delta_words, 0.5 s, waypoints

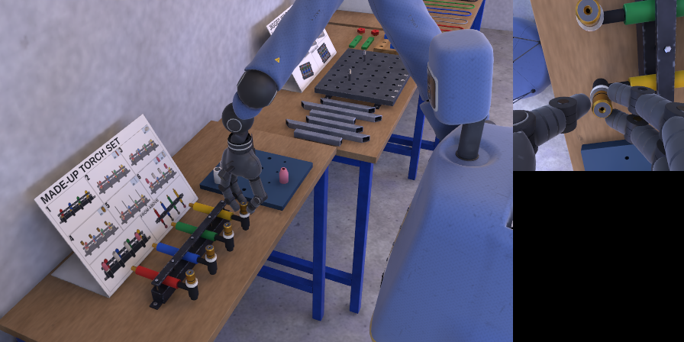R -78 910 1130, 0 100 0, -79 0 61, 16, tips 0 -20 176, 15 19 178, -15 19 178. Base. Camera 998, -3 58 81, 100 5 0

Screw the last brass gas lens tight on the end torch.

R right 0 ccw 8 close 16t500508497i500493499m500492498 B500501500
